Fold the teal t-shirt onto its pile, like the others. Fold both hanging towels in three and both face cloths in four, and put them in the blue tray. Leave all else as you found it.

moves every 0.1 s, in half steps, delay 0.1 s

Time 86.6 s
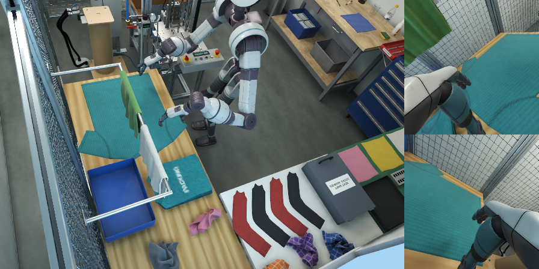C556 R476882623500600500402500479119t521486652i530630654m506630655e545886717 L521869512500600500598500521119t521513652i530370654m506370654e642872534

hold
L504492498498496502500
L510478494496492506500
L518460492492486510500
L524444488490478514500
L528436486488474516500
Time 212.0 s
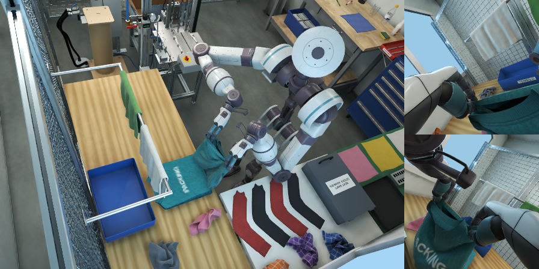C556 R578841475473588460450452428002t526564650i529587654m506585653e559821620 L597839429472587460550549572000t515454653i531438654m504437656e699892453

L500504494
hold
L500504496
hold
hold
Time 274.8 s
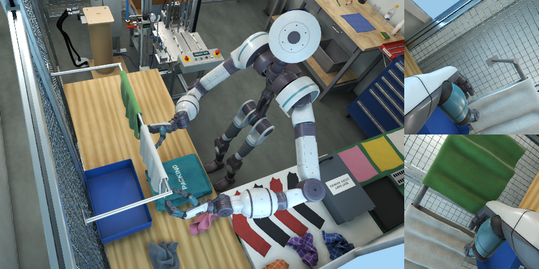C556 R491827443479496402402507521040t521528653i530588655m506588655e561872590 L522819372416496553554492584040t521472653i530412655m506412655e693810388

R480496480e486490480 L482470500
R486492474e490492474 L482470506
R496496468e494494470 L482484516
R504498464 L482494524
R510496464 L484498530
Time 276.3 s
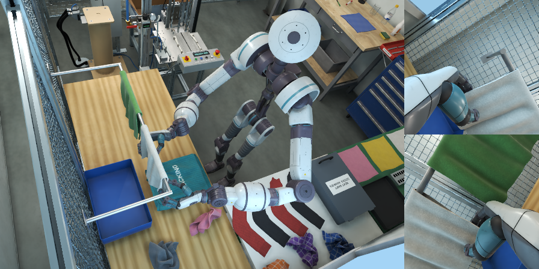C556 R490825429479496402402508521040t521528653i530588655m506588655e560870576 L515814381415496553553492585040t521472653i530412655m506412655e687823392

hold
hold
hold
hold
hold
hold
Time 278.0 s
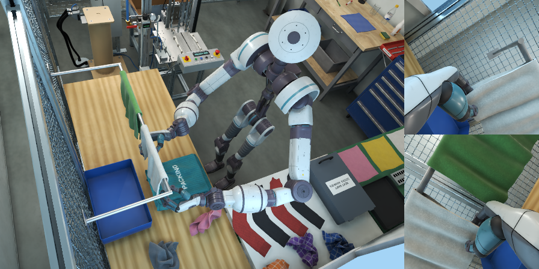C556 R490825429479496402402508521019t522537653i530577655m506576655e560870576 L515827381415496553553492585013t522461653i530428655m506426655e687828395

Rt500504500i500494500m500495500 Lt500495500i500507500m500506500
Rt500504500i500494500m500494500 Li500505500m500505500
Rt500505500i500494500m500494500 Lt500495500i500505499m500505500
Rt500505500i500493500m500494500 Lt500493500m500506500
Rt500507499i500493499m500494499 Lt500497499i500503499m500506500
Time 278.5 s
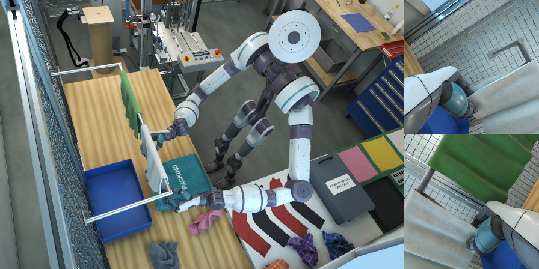C556 R490825429479496402402508521007t522541654i530569655m506568655e560870576 L515827381415496553553492585002t522457654i530435656m506434655e687828395

Rt500503499i500492498m500493499 Lt501484495i499512496m500505497
Rt501516495i499489496m501495497 Lt502471489i498520491m501509494
Rt502529490i499482492m501492495 Lt504462484i498526488m501511493
Rt504539484i498476489m501489493
Rt504538485
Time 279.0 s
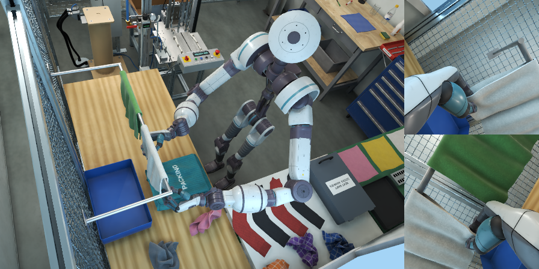C556 R490825429479496402402508521003t522541654i531564655m506564655e560870576 L515827381415496553553492585000t520456654i527435655m505437654e687828395

Ri497478490m501489494
hold
Ri498476489m501489494
hold
hold
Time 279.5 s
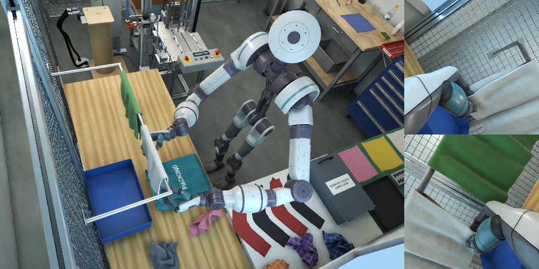C556 R490825429479496402402508521001t522543654i530565655m505564654e560870576 L515827381415496553553492585000t521456654i529435655m505438654e687828395

hold
Rt504537485m502488495
hold
hold
R508500504m502489494e496498506 L506498502
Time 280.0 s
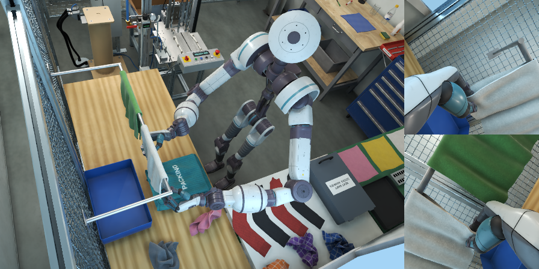C556 R490825429479496402402508521001t522542654i530564655m505563655e560870576 L515827381415496553553492585000t521456654i529435655m505438654e687828395

R520498508500500498500i498475489 L512496506500500498500
R534494514500500496500 L524488508502500496500
R548486521502500496500t504538484 L534478512502500496500
R554478525502500496500t504539484m502488494e504506520 L540470514502502496500
R554472525502498494500 L542464515502502496500
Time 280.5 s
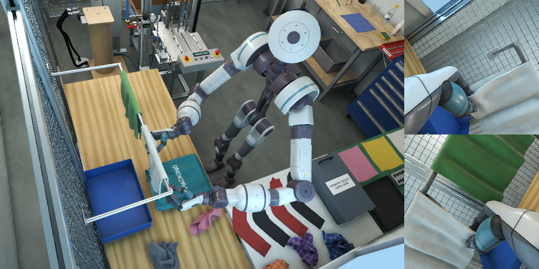C556 R497824432479497402403510521001t522542654i531563655m505563655e562872578 L520825383415498552552490585000t521456654i529435655m505438654e692829395

R548466523502498494500m501488494 L540456512502500496500
R542458521 L538454512502500494500e540470492
R536450518502500498500 L534450510e536460486
R530444516502500498500 L534444508502502498500e534458486
R522454512502500496500 L528458508502502496500
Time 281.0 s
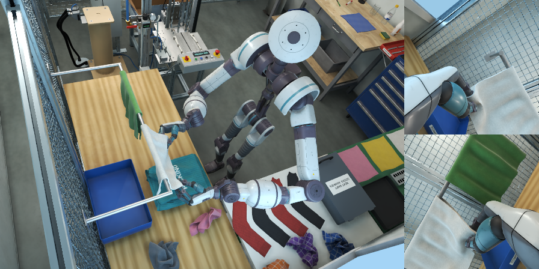C556 R509814438479500402403513521001t522542654i531563655m506563655e561872581 L530813386415500552552487584000t521456654i529435655m505438654e703823394

R514460508 L520462504
R508474504e488488496 L510476502
Re490492502 L502492502
L500498500
hold
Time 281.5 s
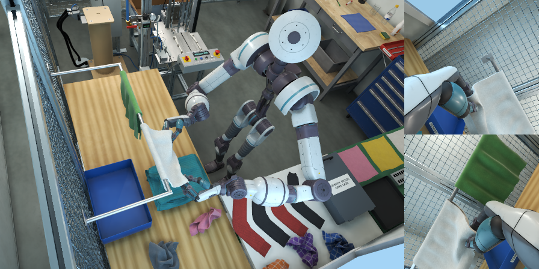C556 R512805441479501402403514521001t522542654i531563655m506563655e558869579 L535805388415501553552485584000t521456654i529436655m505438654e707818393

hold
hold
hold
L500498500
hold
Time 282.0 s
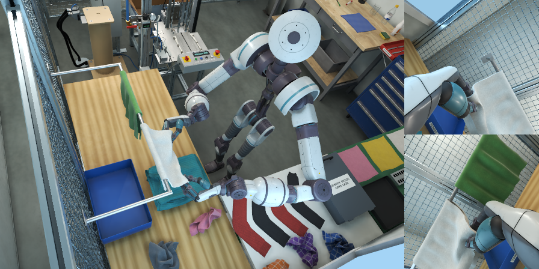C556 R512806440479501402403515521001t522542654i531563655m506563655e558869579 L535806387415501553552485584000t521456654i529436655m505438654e707818393

hold
hold
hold
hold
hold
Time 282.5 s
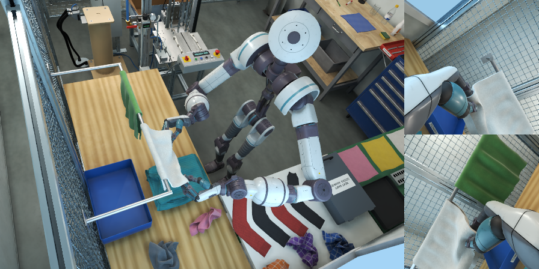C556 R512806440479501402403515521001t522542654i531563655m506563655e558869579 L535805387415501553552485584000t521456654i529436655m505438654e707818393

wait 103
R494508498 L500508498
R488520494500500502500 L498518498500500502500
R480534490498500504500 L494530498498500504500
R474540488498500504500 L490536500498500506500
R470544486498500504500e508508510 L490538500498500506500
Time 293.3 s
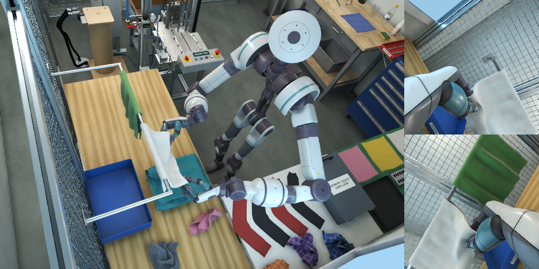C556 R510810439479500402403513521001t522542654i531563655m506563655e559870580 L534809387415500553553486584000t521456654i529435655m505438654e707820393

R470542486498500506500e508506508 L492540498498500506500
R472544486498500506500e512508506 L492538498498500506500
R474542486498500506500e512508502 L492538500498500506500
R478538490498500504500e512508500 L494532498
R484528492498500502500e510506498 L496524498500500502500
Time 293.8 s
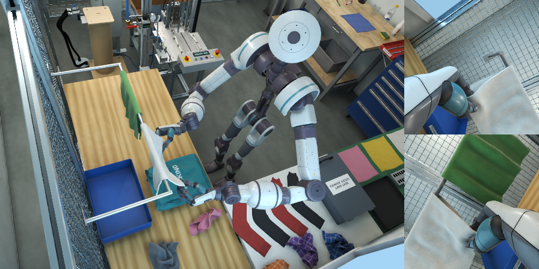C556 R502821435479497402403509521001t522542654i531563655m506563655e562872581 L532819387415497553553491584000t521456654i529435655m505438654e704827396

R492512496 L498510500
hold
L500500500
hold
hold
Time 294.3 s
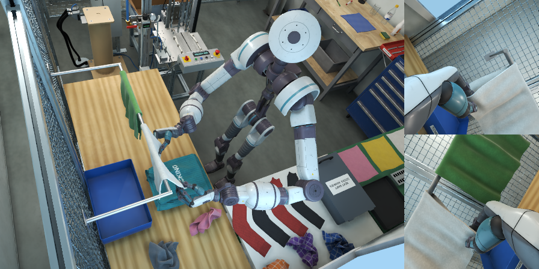C556 R500824434479496402402508520001t522542654i531563655m506563655e563873581 L531822387415496553553491584000t521456654i529435655m505438654e704828397

hold
hold
L498498498
hold
hold
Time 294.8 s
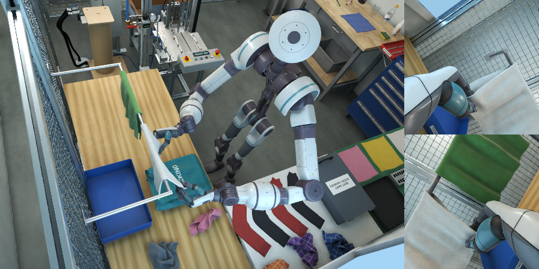C556 R500824434479496402402508520001t522542654i531563655m506563655e563873581 L531822386415496553553491584000t521456654i529435655m505438654e703828397

hold
L500500500
R500500500 L500496500498500502500
hold
L500498500
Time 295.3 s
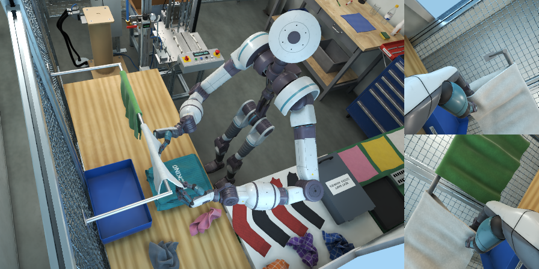C556 R500824434479496402402508520001t522542654i531563655m506563655e563873581 L531821386415496553553493584000t521456654i529435655m505438654e703828397

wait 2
Rt502533487i498482492m500493495
Rt501515494i498499498m499505498
Rt499497498i498509498m500512498
Rt497491499i495518499m500514499
Rt498488500i497518498m500517501
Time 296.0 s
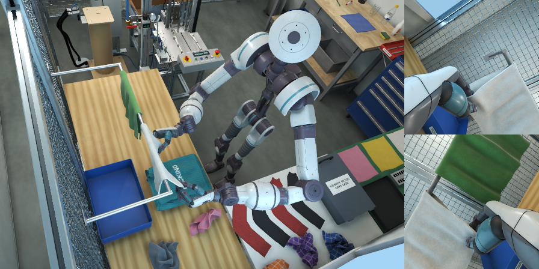C556 R500824434479496402402508520008t522542653i531570654m506571653e563873581 L531821386415496553553493584000t521456654i529435655m505438654e703829397

Ri498515500m500511502
Rt500498500i499504500m500505501
Ri501498501m500499500
hold
Rm500499500
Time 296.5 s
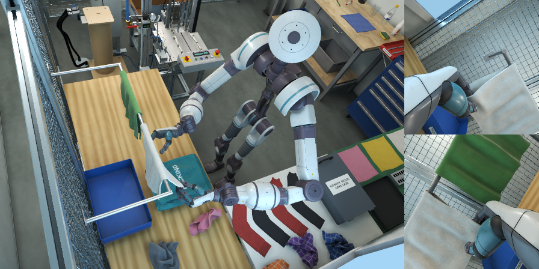C556 R500824434479496402402508520030t521533653i530583654m506583654e563873581 L531821386415496553553493584000t521456654i529435655m505438654e703829397

R498500504
R498498508
R496498512
R494500514
R494500514
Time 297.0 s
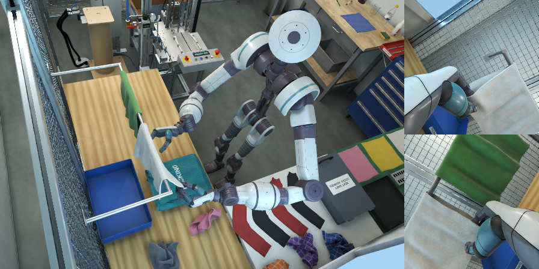C556 R499824436479496402402508520029t521533653i530582655m506582654e563873582 L531821386415496553553493584000t521456654i529435655m505438654e703829397

R494500514
hold
R498502504
hold
hold
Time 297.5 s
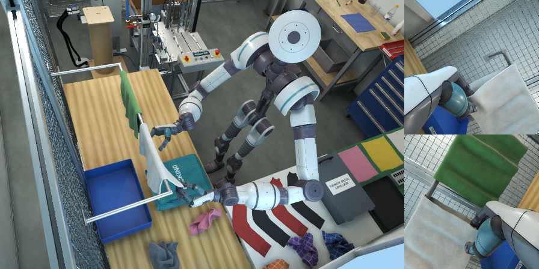C556 R498824438479496402402508520029t521533653i530582655m506582654e562873585 L531821386415496553553493584000t521456654i529435655m505438654e703829397

hold
hold
hold
R500504500
hold
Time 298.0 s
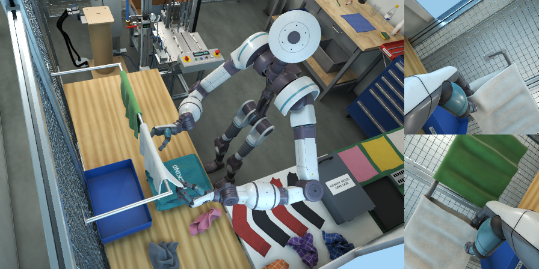C556 R498824438479496402402508520029t521533653i530582655m506582654e562873585 L531821386415496553553493584000t521456654i529435655m505438654e703829397

hold
hold
hold
hold
hold
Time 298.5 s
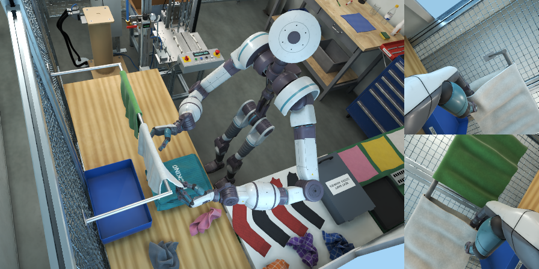C556 R498824438479496402402508520029t521533653i530582655m506582654e563873585 L531821386415496553553493584000t521456654i529435655m505438654e703829397

hold
hold
hold
hold
hold
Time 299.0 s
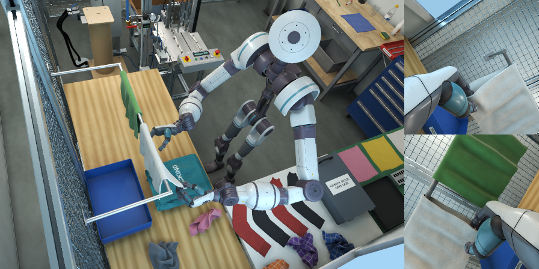C556 R498824438479496402402508520029t521533653i530582655m506582654e563873585 L531821386415496553553493584000t521456654i529435655m505438654e703829397

hold
hold
hold
hold
hold
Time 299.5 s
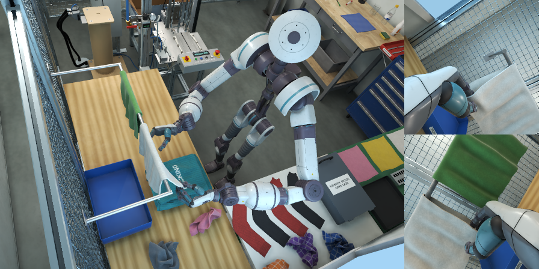C556 R498824438479496402402508520029t521533653i530582655m506582654e563873585 L531821386415496553553493584000t521456654i529435655m505438654e703829397

hold
hold
hold
hold
hold
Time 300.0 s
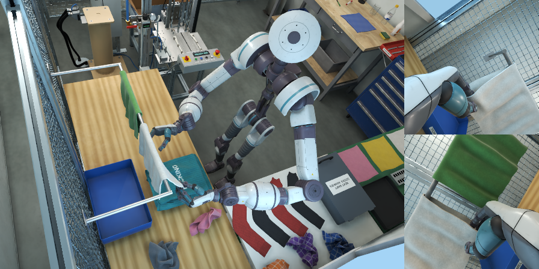C556 R498824438479496402402508520029t521533653i530582655m506582654e563873585 L531821386415496553553493584000t521456654i529435655m505438654e703829397

hold
hold
hold
hold
hold
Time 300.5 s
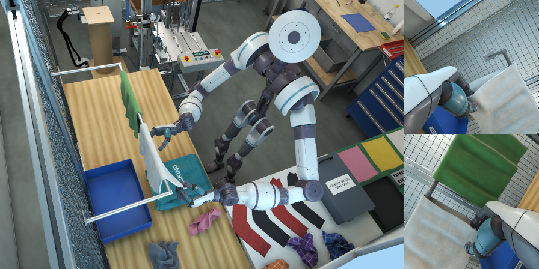C556 R498824438479496402402508520029t521533653i530582655m506582654e563873585 L531821386415496553553493584000t521456654i529435655m505438654e703829397

hold
hold
hold
hold
hold
hold
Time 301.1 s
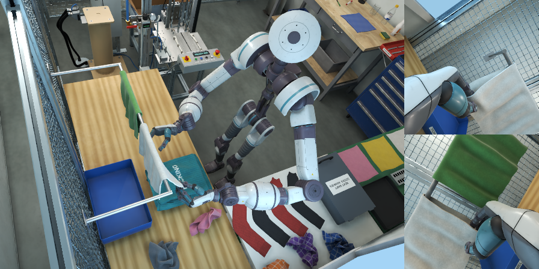C556 R498824438479496402402508520029t521533653i530582655m506582654e563873585 L531821386415496553553493584000t521456654i529435655m505438654e703829397

hold
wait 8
R500502494t500502500i500497500m500497500
R500502490t500504500i500495500m500495500
R498502488m500495500e498498492
R498502490t500504500i500495500m500495500e496498494
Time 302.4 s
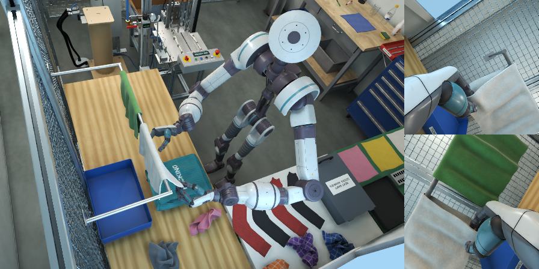C556 R498825437479496402402508520023t521536653i530579655m506579654e563873584 L531821386415496553553493584000t521456654i529435655m505438654e703829397

Rt500503500i500495500m500495500e498498496
Rt500503500i500495500m500495500
Rt500504500i500495500m500495500
Rt500504500i500495500m500495500
R500502500t500504500i500495500m500495500
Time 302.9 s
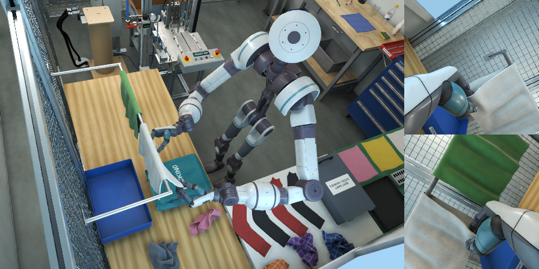C556 R498825436479496402402508520010t522541653i530572655m506571655e562873583 L531821386415496553553493584000t521456654i529435655m505438654e703829397

Rt500504500i500494500m500495500
Rt500504500i500494500m500495500
Rt500504500i500494500m500495500
Rt500505500i500494499m500494500
Rt500506500
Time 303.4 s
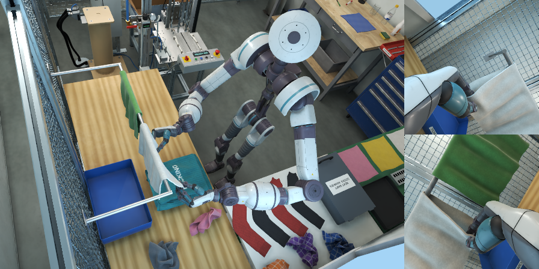C556 R498825436479496402402508520001t522544654i530565656m506565655e563873583 L531821386415496553553493584000t521456654i529435655m505438654e703829397

Rt500510497i499492497m500497498
Rt502523492i498483493m501492495
Rt503535485i498476489m501488493
Rt504537484i498474488m501487493
hold
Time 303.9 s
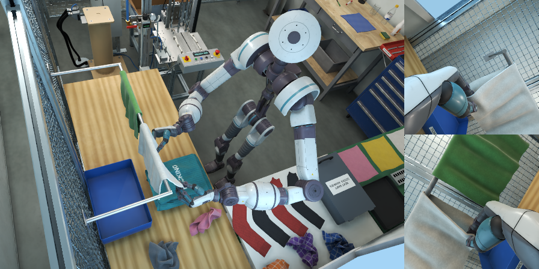C556 R498825436479496402402508520000t521545654i529565655m505563655e563873583 L531821386415496553553493584000t521456654i529435655m505438654e703829397

hold
Rm503490495
hold
hold
hold
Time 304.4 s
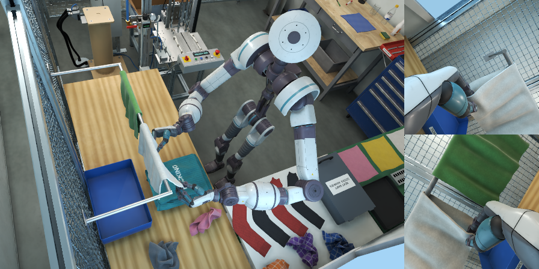C556 R498825436479496402402508520000t523545654i531564655m506560654e563873583 L531821386415496553553493584000t521456654i529435655m505438654e703829397

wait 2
R512490506 L502494500502500498500
R526478512502500498500 L506484502502500496500
R540462518502500496500e494496506 L512468504502500494500
R550448523502500494500e490494504 L516460504502498492500
R552440523502500492500e488490498 L520450506502498492500
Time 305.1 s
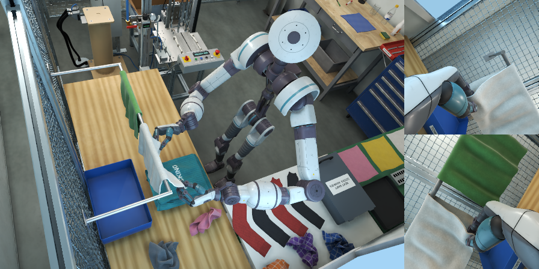C556 R503821438479497402403509521000t523545654i531564655m506560654e562873584 L532818387415497553553490584000t521456654i529435655m505438654e705826396

R548436521504500494500e484488490 L520446506504500492500
R542432519504500494500e480484482 L520438506504500494500
R538434516504500494500e480484476 L522440508502500492500
R534428514502500494500e476480470 L524434508502502494500
R530424514502500494500e474474464 L526426508502502494500
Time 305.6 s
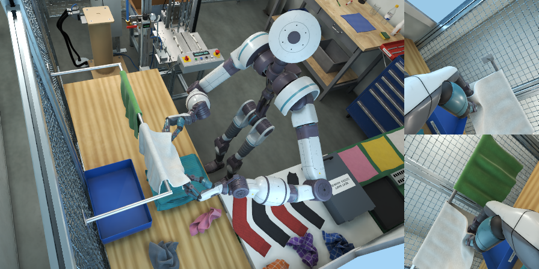C556 R515804444478501402404515522000t523545654i531564655m506560654e559870581 L538804389415502552551484584000t521456654i529435655m505438654e710819394

R526426512504500494500e472472460 L528426510502500494500
R524424512504498496500e473470456 L528422512502500494500
R522426510502498496500e473468454 L526424512
R522426510502500496500e469460454 L526422510502500496500
R524424510502500494500e446438465 L526422510502500494500
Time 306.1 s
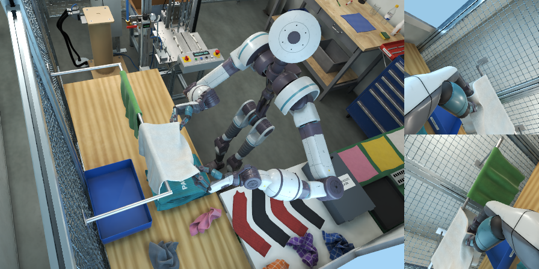C556 R522784448479504402404519521000t523545654i531564655m507560654e552862570 L545784391415505552551480584000t521456654i529435655m505438654e716805390

R526422512502500494500e440428467 L526422510502502494500
R524426514504500496500e444428467 L526426514502502494500
R526426514504500496500e442420469 L524426514502500494500
R526420512504500494500e448418463 L526422510502500496500
R524422512e452412465 L526420510502500496500
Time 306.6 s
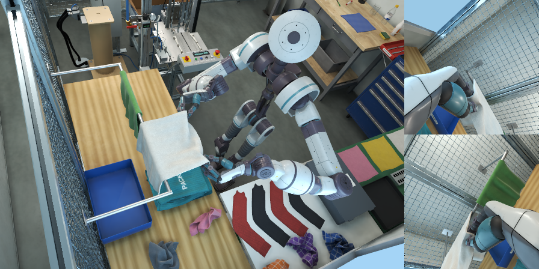C556 R528764451479507403405523522000t523545654i531564655m507560654e538845561 L552764395415508552549476583000t521455654i529435655m505438654e719793389

R526424510504498494500e452408471 L526422512502500494500
R524424512e448398477 L524422512
R524420514502500496500e454394477 L522420512502502496500
R522424512504500494500e460392484 L520424510502502494500
R522420510e466392486 L522418510
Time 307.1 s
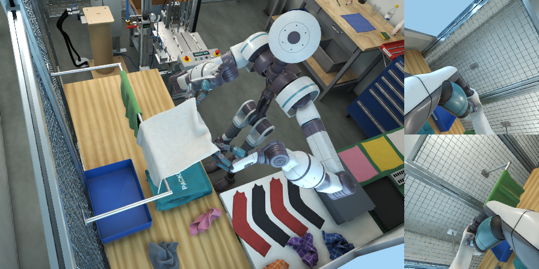C556 R534744454479509403406527523000t523545654i531564655m507560654e525820554 L558744398416510553548472583000t521455654i529435655m505438654e718787387

R520422510e476404484 L522422510
R520426510e476406492 L518426510
R522420510e480402492 L518420510
R520420512e486404492 L518420510
R518424512e490412492 L518422510
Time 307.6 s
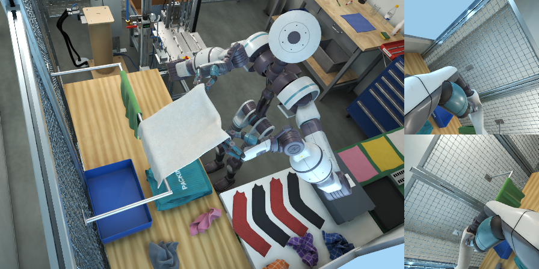C556 R540723457480511403407528523000t523545654i531564655m507560654e518793551 L564723401416511553548471583000t521455654i529435655m505438654e710784385

R518420510e490402504 L518420510
R516422510e492398514 L516422510
R514436508e496416516 L512436508
R508456506500500500500e498442512 L508456504
R504476502e500470506 L504476502
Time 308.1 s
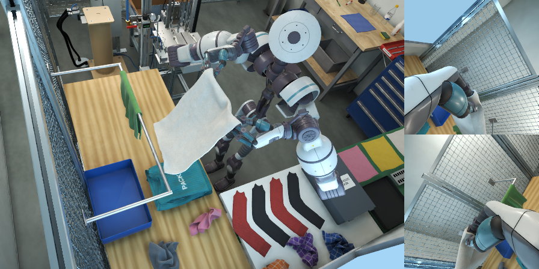C556 R545704459480511403407528523000t523545654i531564655m507560654e516769552 L568704403416512553548471583000t521455654i529435655m505438654e699779383

hold
hold
R502500500
hold
hold
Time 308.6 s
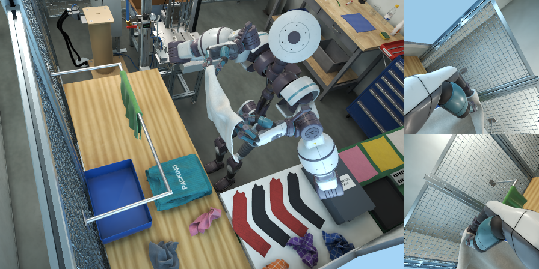C556 R545701459480511403407528523000t523545654i531564655m507560654e516765552 L569701403416512553548471582000t521455654i529435655m505438654e697778382

L500502502
R498498500
hold
L500502500
hold
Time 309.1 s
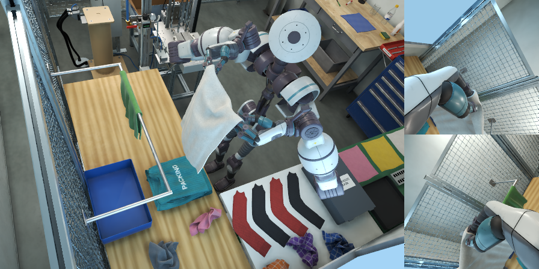C556 R545700460480511403407528523000t523545654i531564655m507560654e516765552 L569701403416511553548471583000t521455654i529435655m505438654e698778383

hold
hold
hold
hold
hold
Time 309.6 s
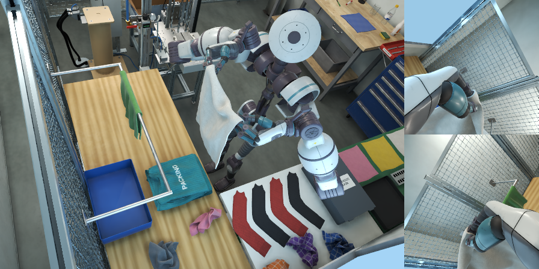C556 R545700460480511403407528523000t523545654i531564655m507560654e516765552 L569701404416511553549471583000t521455654i529435655m505438654e698778383

hold
hold
hold
hold
hold
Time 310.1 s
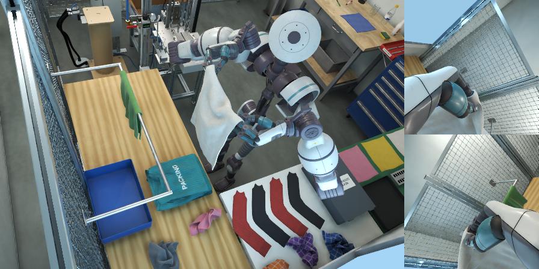C556 R545700460480511403407528523000t523545654i531564655m507560654e516765552 L569701403416511553549471583000t521455654i529435655m505438654e698778383

hold
hold
hold
hold
hold
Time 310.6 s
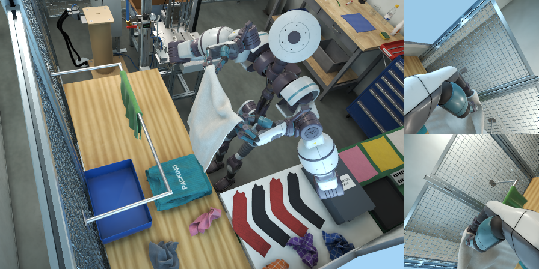C556 R545700460480511403407528523000t523545654i531564655m507560654e516765552 L569701403416511553549471583000t521455654i529435655m505438654e698778383

hold
hold
hold
hold
hold
